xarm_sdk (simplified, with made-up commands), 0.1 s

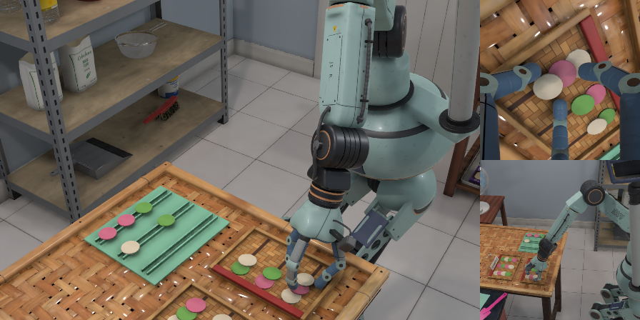R 430 354 43, 35 14 -93, 75 -64 18, 47, tips 0 -32 146, 27 15 146, -28 17 146. Base. Camera 929 944 853, -43 -69 -58, -85 53 0
arm.set_servo_cartesian([429.7, 353.6, 43.3, 168.7, -19.0, 53.1])
arm.set_gripper_position(284)
arm.move_thumb(0.0, -31.6, 146.4)
arm.move_index(26.8, 15.3, 146.0)
arm.move_middle(-28.1, 16.6, 146.4)
base.move(0.0, 0.0, 0.0)

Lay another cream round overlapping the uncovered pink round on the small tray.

arm.set_servo_cartesian([429.7, 353.7, 42.8, 168.7, -19.0, 53.1])
arm.set_gripper_position(337)
arm.move_thumb(0.0, -36.8, 146.4)
arm.move_index(27.8, 15.8, 146.0)
arm.move_middle(-33.0, 18.7, 146.4)
